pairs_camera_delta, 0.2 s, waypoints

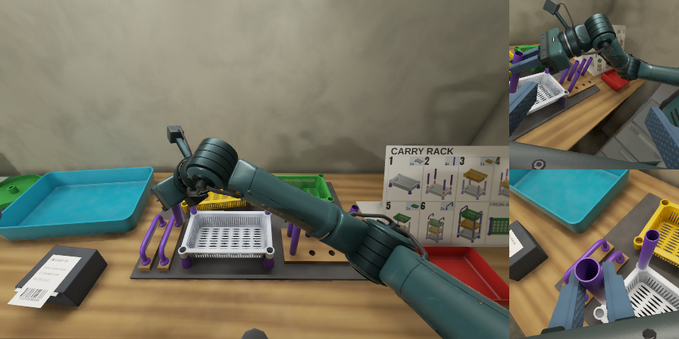R -185 52 474, -59 28 75, 60 -47 65, 19. L -273 67 197, 83 -9 55, 55 29 -78, 110. Base. Head 0 36. Camera 1352, 0 -81 -59

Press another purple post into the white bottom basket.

R: position x=-6 y=+26 z=+19 rotation rx=+0.0 ry=-0.7 rz=+0.1 grip=-9 | L: position x=+1 y=+0 z=+0 | base forward=+0 left=+0 turn_left=+0.0 | head pan=+0.8 tilt=+0.0
